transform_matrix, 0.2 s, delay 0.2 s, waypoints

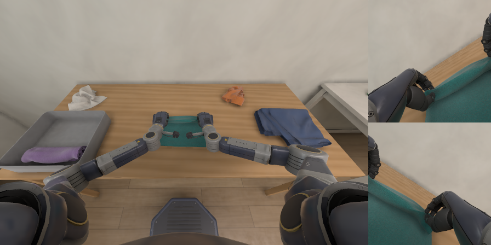R 579 -94 846, 55 10 -83, 83 -1 55, 0, tips 16 43 122, 22 59 125, 3 57 125, -13 53 122, -28 55 109. L 585 105 846, 55 -10 -83, -83 0 -55, 3, tips 17 -41 122, 22 -58 125, 4 -59 125, -13 -54 122, -27 -55 109. Base. Head 0 52. Camera 109 0 1426, 62 0 -79, 0 -100 0
right matrix: -0.049 0.835 0.548 0.579 0.995 -0.008 0.100 -0.094 0.088 0.550 -0.830 0.846; gripper: 0.000; thumb: 0.016 0.043 0.122; index: 0.022 0.059 0.125; middle: 0.003 0.057 0.125; ring: -0.013 0.053 0.122; little: -0.028 0.055 0.109
left matrix: -0.053 -0.833 0.550 0.585 -0.995 -0.003 -0.101 0.105 0.086 -0.553 -0.829 0.846; gripper: 0.003; thumb: 0.017 -0.041 0.122; index: 0.022 -0.058 0.125; middle: 0.004 -0.059 0.125; ring: -0.013 -0.054 0.122; little: -0.027 -0.055 0.109
base: 0.000 0.000 0.000
head: -0.002 0.902

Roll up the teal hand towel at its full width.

right matrix: -0.049 0.846 0.530 0.570 0.995 -0.004 0.099 -0.093 0.085 0.532 -0.842 0.840; thumb: 0.017 0.052 0.119; index: 0.020 0.050 0.122; middle: 0.004 0.053 0.123
left matrix: -0.050 -0.842 0.538 0.576 -0.995 -0.002 -0.096 0.105 0.082 -0.540 -0.838 0.840; gripper: 0.000; thumb: 0.017 -0.050 0.118; index: 0.021 -0.049 0.122; middle: 0.005 -0.055 0.124; ring: -0.013 -0.053 0.122; little: -0.028 -0.056 0.109
head: 0.000 0.902
